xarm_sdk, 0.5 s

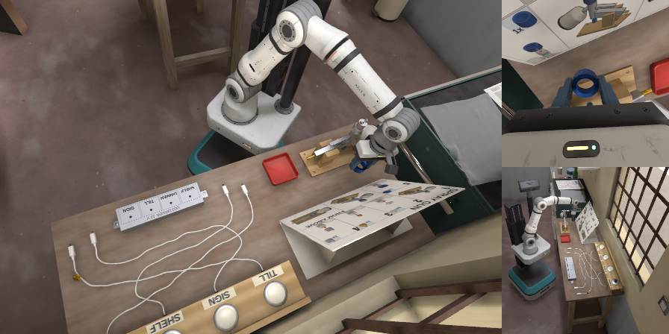R 181 511 119, 1 0 -100, 62 -78 0, 42. Base. Camera 771 348 902, -43 -14 -89, -52 84 12
arm.set_servo_cartesian([180.6, 511.3, 118.6, 179.9, -0.6, 38.5])
arm.set_gripper_position(324)
base.move(0.0, 0.0, 0.0)

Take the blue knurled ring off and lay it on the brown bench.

arm.set_servo_cartesian([184.0, 514.0, 24.7, 180.1, -0.7, 31.1])
arm.set_gripper_position(247)
base.move(0.2, 0.0, 0.0)
